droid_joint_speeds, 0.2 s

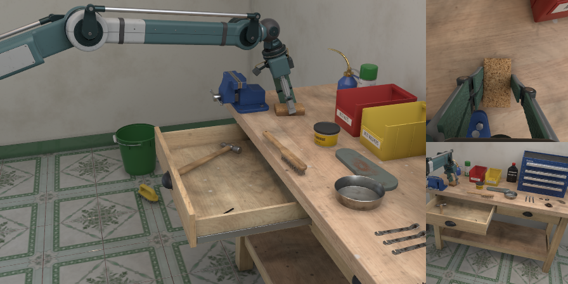R joints -54 75 98 -7 73 22, 826 1031 195, 26 17 -95, 54 -84 0, 61. Torso joints 184. Camera 1467 -664 931, -45 77 -45, 87 50 -1

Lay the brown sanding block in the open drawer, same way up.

[0.00, -0.09, 0.01, 0.00, 0.00, 0.00, 0.65, 0.000]
